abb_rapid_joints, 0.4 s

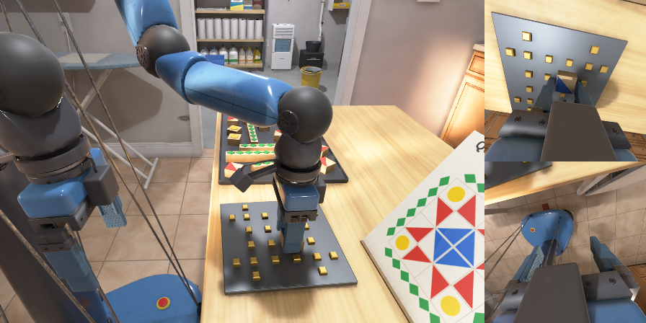R joints 10 -49 144 1 -89 -10, 170 -228 109, 10 0 -99, 0 -100 0, 94. L joints -44 24 66 0 -90 48, 439 -131 32, 0 0 -100, 8 -100 0, 42. Torso joints 802. Base. Camera 348 -501 406, 2 85 -52, 100 -2 1
T_ROB_R: MoveAbsJ [10.3,-49.2,144.0,1.1,-89.1,-10.4], vmax, fine, tool0;
T_ROB_R: g_MoveTo 94.0;
T_ROB_L: MoveAbsJ [-44.0,24.1,66.2,0.0,-90.4,48.3], vmax, fine, tool0;
T_ROB_L: g_MoveTo 41.8;
Set_torso [802.1];
Set_base [0.0,0.0,0.0];

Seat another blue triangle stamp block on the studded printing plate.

T_ROB_R: MoveAbsJ [10.2,-49.3,144.0,1.1,-89.0,-10.2], vmax, fine, tool0;
T_ROB_L: MoveAbsJ [-43.9,23.7,69.4,0.0,-93.3,48.2], vmax, fine, tool0;
Set_base [0.0,-0.1,0.0];
